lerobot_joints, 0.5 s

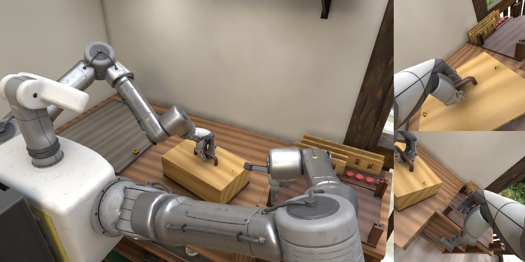R joints 42 122 -56 122 -82 32 -162, 446 -442 176, 0 0 -100, 100 9 0, 70, tips 12 8 134, 25 94 136, 6 94 135, -11 94 131. L joints 107 26 -102 118 52 -63 119, 542 -150 127, -2 -11 -99, -97 23 -1, 8, tips 17 -41 133, 24 -67 135, 7 -62 133, -11 -62 131. Torso joints 643. Base. Camera -247 -572 866, 71 41 -57, 49 -87 -2
{"right_j1.pos": 42.2, "right_j2.pos": 121.5, "right_j3.pos": -56.2, "right_j4.pos": 122.4, "right_j5.pos": -82.3, "right_j6.pos": 31.6, "right_j7.pos": -162.1, "right_grip.pos": 67, "right_thumb_x.pos": 11.6, "right_thumb_y.pos": 7.9, "right_thumb_z.pos": 133.9, "right_index_x.pos": 24.7, "right_index_y.pos": 94.1, "right_index_z.pos": 135.7, "right_middle_x.pos": 6.4, "right_middle_y.pos": 93.5, "right_middle_z.pos": 135.3, "right_ring_x.pos": -11.3, "right_ring_y.pos": 94.2, "right_ring_z.pos": 131.3, "left_j1.pos": 106.7, "left_j2.pos": 26.1, "left_j3.pos": -102.3, "left_j4.pos": 117.8, "left_j5.pos": 51.5, "left_j6.pos": -63.1, "left_j7.pos": 119.3, "left_grip.pos": 8, "left_thumb_x.pos": 17.0, "left_thumb_y.pos": -40.6, "left_thumb_z.pos": 133.0, "left_index_x.pos": 24.0, "left_index_y.pos": -66.9, "left_index_z.pos": 135.0, "left_middle_x.pos": 7.0, "left_middle_y.pos": -62.4, "left_middle_z.pos": 133.5, "left_ring_x.pos": -10.9, "left_ring_y.pos": -62.1, "left_ring_z.pos": 130.8, "t1.pos": 643.2, "forward.pos": 0.0, "left.pos": 0.0, "turn_left.pos": 0.0}

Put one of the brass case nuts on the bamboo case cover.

{"right_j1.pos": 42.2, "right_j2.pos": 121.5, "right_j3.pos": -56.2, "right_j4.pos": 122.4, "right_j5.pos": -82.3, "right_j6.pos": 31.6, "right_j7.pos": -162.1, "right_grip.pos": 67, "right_thumb_x.pos": 11.4, "right_thumb_y.pos": 7.4, "right_thumb_z.pos": 133.8, "right_index_x.pos": 24.6, "right_index_y.pos": 94.1, "right_index_z.pos": 135.7, "right_middle_x.pos": 6.5, "right_middle_y.pos": 93.4, "right_middle_z.pos": 135.3, "right_ring_x.pos": -11.3, "right_ring_y.pos": 94.4, "right_ring_z.pos": 131.3, "left_j1.pos": 106.5, "left_j2.pos": 26.2, "left_j3.pos": -102.4, "left_j4.pos": 118.0, "left_j5.pos": 50.7, "left_j6.pos": -63.0, "left_j7.pos": 119.2, "left_grip.pos": 42, "left_thumb_x.pos": 14.1, "left_thumb_y.pos": -21.5, "left_thumb_z.pos": 133.4, "left_index_x.pos": 24.8, "left_index_y.pos": -80.6, "left_index_z.pos": 135.2, "left_middle_x.pos": 7.0, "left_middle_y.pos": -80.6, "left_middle_z.pos": 134.9, "left_ring_x.pos": -10.9, "left_ring_y.pos": -80.7, "left_ring_z.pos": 130.8, "t1.pos": 643.2, "forward.pos": -0.2, "left.pos": 0.1, "turn_left.pos": 0.0}
